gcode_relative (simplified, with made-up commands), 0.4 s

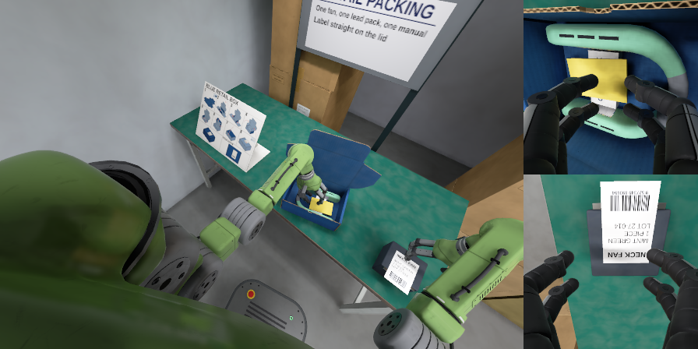R 436 -377 139, 0 0 -100, 26 97 0, 79, tips 18 -48 147, 18 48 147, -18 47 147, -18 -48 147. L 555 5 57, 1 -41 -91, -1 91 -41, 28, tips 18 22 147, 18 -22 147, -18 -22 147, -18 23 146. Base. Camera 99 31 791, 52 26 -81, 44 -90 0

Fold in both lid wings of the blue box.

T1 G91 G1 X0.0 Y0.0 Z0.0 A0.0 B0.0 C0.0 S79.7
T2 G91 G1 X0.5 Y7.7 Z26.5 A8.1 B0.1 C0.1 S27.9
